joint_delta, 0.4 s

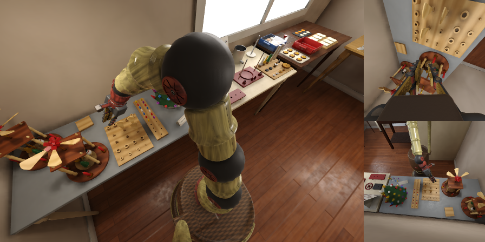R joints -26 19 -3 114 48 34 51, 547 378 993, 17 55 -82, -85 -33 -40, 20. Torso joints 112. Base. Camera 41 167 1590, 50 -21 -84, -38 -92 0

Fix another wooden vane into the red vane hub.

R471632462331158643901500 B500500500
